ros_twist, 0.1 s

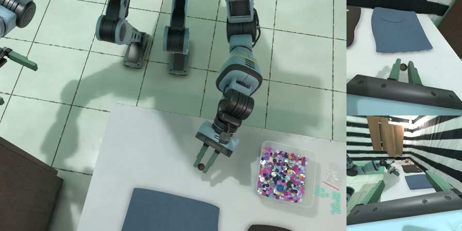R 564 -194 705, 24 97 -7, 94 -22 28, 110. L 623 278 455, 75 -30 -59, -37 -93 0, 20. Camera 837 239 1376, -36 -7 -93, -19 98 -1

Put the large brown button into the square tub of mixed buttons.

right_twist: {linear: {x: 0.000, y: -0.001, z: 0.000}, angular: {x: 0.00, y: 0.00, z: 0.00}}
right_gripper: {position: 0.110}
left_twist: {linear: {x: -0.004, y: 0.176, z: 0.117}, angular: {x: 0.01, y: 0.12, z: 0.16}}
left_gripper: {position: 0.000}
